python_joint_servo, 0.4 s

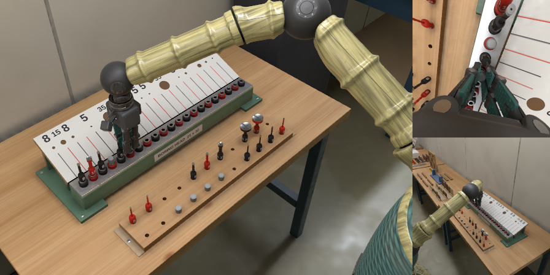R joints 121 15 45 76 -49 -68 -36, 883 -54 123, 0 1 -100, 97 -24 0, 13. Torso joints 521. Base. Camera 219 600 1043, 37 -61 -70, -85 -53 0
arm.servo_j([2.115, 0.258, 0.788, 1.323, -0.849, -1.187, -0.621])
arm.gripper.move(0.013)
torso.move(0.521)
base.move(0.000, 0.000, 0.000)

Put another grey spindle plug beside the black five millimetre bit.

arm.servo_j([2.105, 0.255, 0.781, 1.326, -0.853, -1.172, -0.619])
arm.gripper.move(0.000)
